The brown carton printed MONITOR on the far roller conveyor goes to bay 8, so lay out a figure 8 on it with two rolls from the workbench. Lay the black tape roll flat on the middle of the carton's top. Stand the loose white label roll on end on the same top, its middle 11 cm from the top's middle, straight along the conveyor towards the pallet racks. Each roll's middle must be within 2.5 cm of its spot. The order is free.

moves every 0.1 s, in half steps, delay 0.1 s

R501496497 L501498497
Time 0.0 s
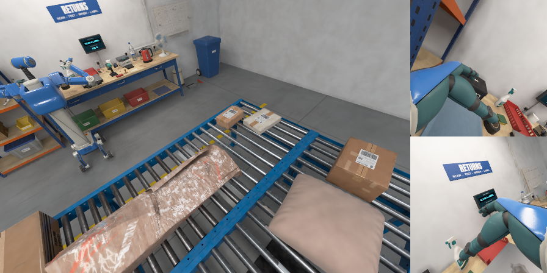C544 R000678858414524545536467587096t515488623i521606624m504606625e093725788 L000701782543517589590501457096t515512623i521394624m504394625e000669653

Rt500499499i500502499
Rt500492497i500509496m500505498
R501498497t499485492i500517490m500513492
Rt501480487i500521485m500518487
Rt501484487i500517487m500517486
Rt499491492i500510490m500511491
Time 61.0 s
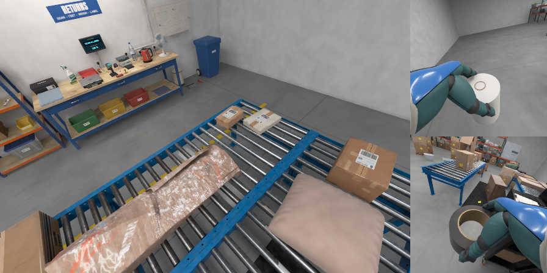C544 R934693127525591466419500441096t515486621i521611620m504607625e888685212 L999674105476585453419508557088t515500625i521393624m504402625e999665198

B512499496
B516499494
B520499493
B525499492
B529498490
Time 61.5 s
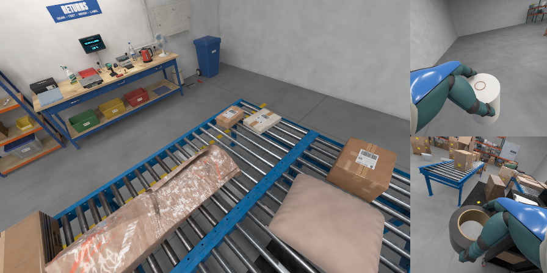C544 R929693120524591465418500443096t515486621i521611620m504607625e885685206 L999674094474585453420508559088t515500625i521393624m504402625e999665186

B533498489
B537498488
B541498486
Rt501515503i499486504 B544497484
B547497484
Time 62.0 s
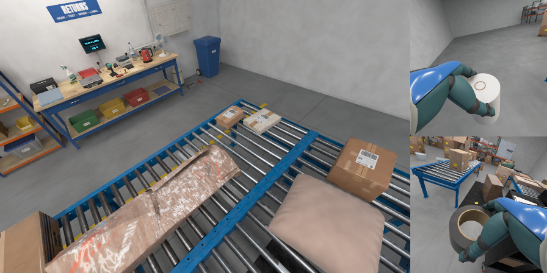C544 R917693105523591464415500447096t515486621i521611620m504607625e878685193 L999674070472585455423508563088t515500625i521393624m504402625e999665160

B551497483
B554497481
B557496480
B560496480
B563496479
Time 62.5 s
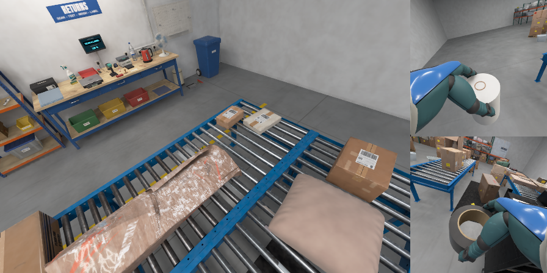C544 R901693086520591463412500452096t516486621i521611620m504607625e868685179 L999674041469585457427508568088t515500625i521393624m504402625e999665132

B564496478
B566495477
B569495476
B571495476
B572495476
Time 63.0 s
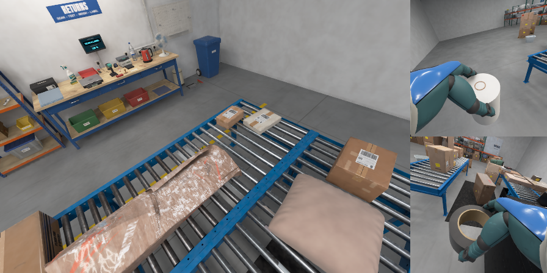C544 R877693062517591461408500460096t516486621i521611620m504607625e852685158 L999674004466585459433508574088t515500625i521393624m504402625e999665089

Rt498514503 B572495475
B574495474
B575495474
B575495475
B575495475
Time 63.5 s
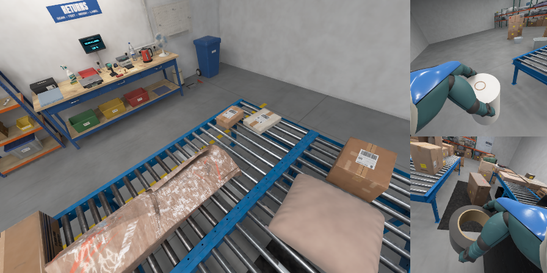C544 R844693036513591460405500470096t515485621i521610620m504607625e828685132 L992674000462585464441508581088t515500625i521393624m504402625e999665035

B576495474
B574495474
B573494475
B572494475
B573495475
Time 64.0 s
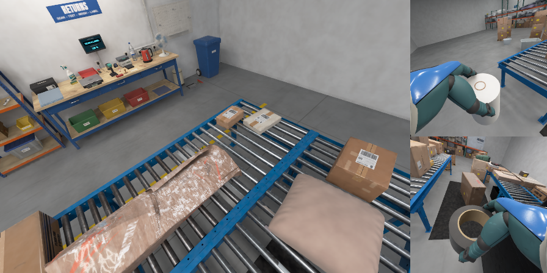C544 R815693017509591459402500478096t515485621i521610620m504607625e810685116 L956674000459585467449508586088t515500625i521393624m504402625e999665001

B570496476
B569495476
B567495477
B565496478
B562496479
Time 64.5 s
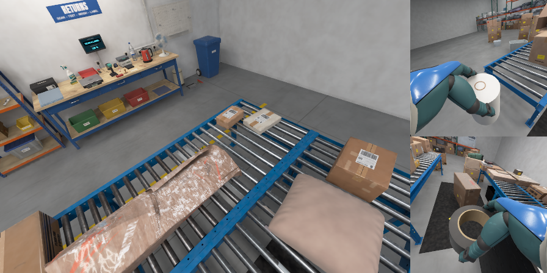C544 R784693000505591458401500487096t515485621i521610620m504607625e787685099 L916674000456585471457508590088t515500625i521393624m504402625e999665000

B559496480
B558496480
B555497481
B551497483
B547497484
